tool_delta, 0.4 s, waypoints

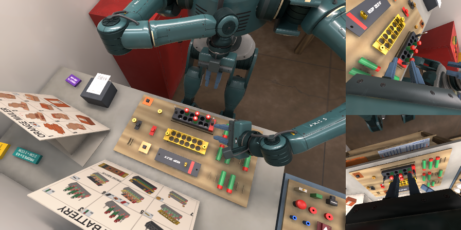R 84 520 373, -11 96 -26, 92 0 -39, 23. L 94 583 208, -53 69 50, 6 -56 83, 32. Base. Camera 701, -10 89 44, 99 11 0

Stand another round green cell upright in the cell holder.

R500500500 L472436452531468432500 B500500500
